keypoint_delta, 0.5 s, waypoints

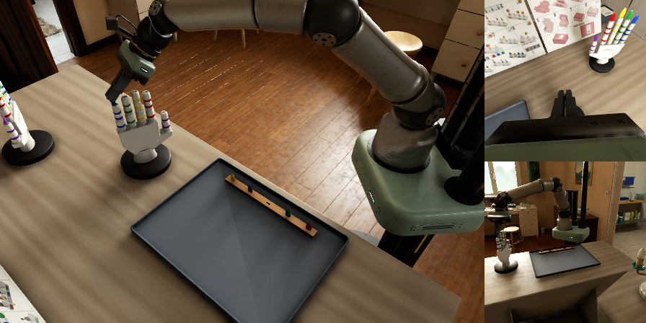R -304 497 715, -63 71 -33, -47 0 89, 3. Base. Camera 743, 0 71 70, 100 -1 0

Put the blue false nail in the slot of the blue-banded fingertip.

R500503502499501503503501495 B500500500
